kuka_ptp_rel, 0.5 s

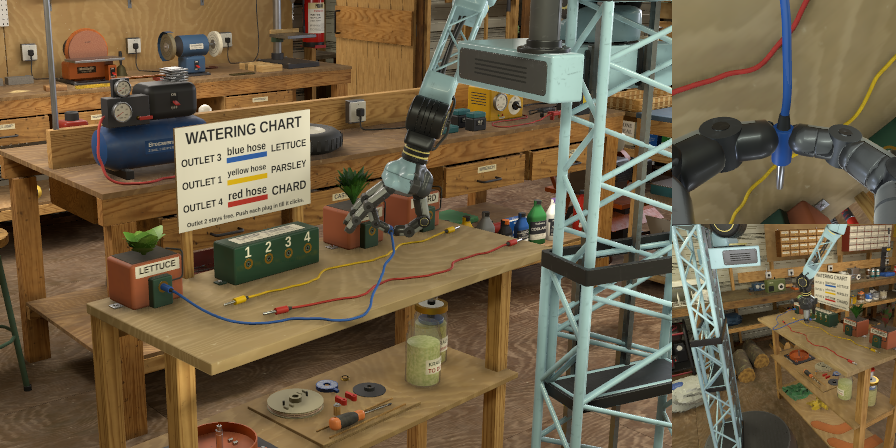R joints 15 77 34 128 32 -32 -106, 461 220 110, 11 27 -96, 35 89 29, 6, tips 0 -16 157, 30 95 176, 0 13 159, -30 95 176. Torso joints 892. Base. Camera -1471 1230 735, 88 -40 -27, -41 -91 0

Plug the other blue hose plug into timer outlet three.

PTP_REL {A1 -6.41, A2 -0.77, A3 -2.00, A4 -7.18, A5 -3.43, A6 13.73, A7 -10.59}
GRIP(0.0)
